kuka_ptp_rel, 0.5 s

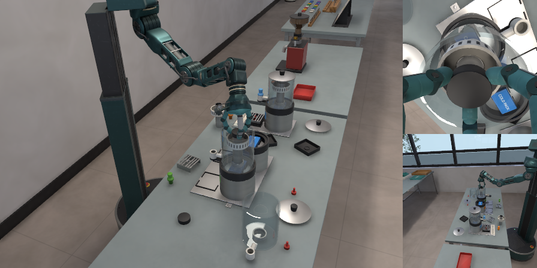R joints 54 58 60 -23 -85 -148, 410 -518 300, 0 0 -100, 0 100 0, 42, tips 0 -30 151, 24 14 151, -26 15 151. Torso joints 711. Base. Camera 214 -1625 1008, 4 84 -54, 100 -8 -5

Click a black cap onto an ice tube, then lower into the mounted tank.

PTP_REL {A1 -0.14, A2 -1.44, A3 0.40, A4 -0.10, A5 0.91, A6 0.52}
GRIP(27.1)
